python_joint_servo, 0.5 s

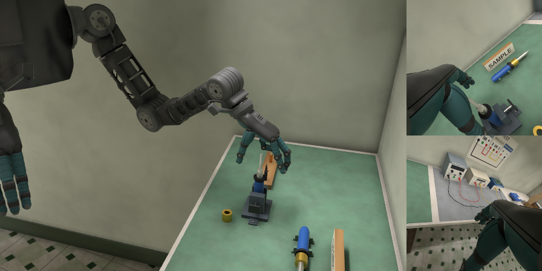R joints 83 33 -75 99 -127 85 -117, 605 -84 287, 0 0 -100, 100 0 0, 96, tips 15 -12 123, 21 106 124, 4 106 125, -13 107 122. L joints 20 22 11 100 4 -87 21, 580 473 147, 4 2 -100, -84 -54 -4, 96, tips 15 12 123, 24 -106 124, 7 -106 125, -10 -41 66. Torso joints 366. Base. Camera 1217 -104 633, -76 48 -43, 53 85 0
right.servo_j([1.445, 0.570, -1.303, 1.728, -2.225, 1.492, -2.046])
right.gripper.move(0.096)
right.move_thumb(0.015, -0.012, 0.123)
right.move_index(0.021, 0.106, 0.124)
right.move_middle(0.004, 0.106, 0.125)
right.move_ring(-0.013, 0.107, 0.122)
left.servo_j([0.353, 0.376, 0.197, 1.747, 0.064, -1.518, 0.361])
left.gripper.move(0.096)
left.move_thumb(0.015, 0.012, 0.123)
left.move_index(0.024, -0.106, 0.124)
left.move_middle(0.007, -0.106, 0.125)
left.move_ring(-0.010, -0.041, 0.066)
torso.move(0.366)
base.move(0.000, 0.000, 0.000)

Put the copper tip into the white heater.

right.servo_j([1.445, 0.570, -1.303, 1.730, -2.225, 1.492, -2.044])
left.servo_j([0.393, 0.409, 0.227, 1.796, 0.092, -1.616, 0.336])
left.gripper.move(0.073)
left.move_thumb(0.015, -0.006, 0.124)
left.move_index(0.023, -0.092, 0.126)
left.move_middle(0.007, -0.092, 0.125)
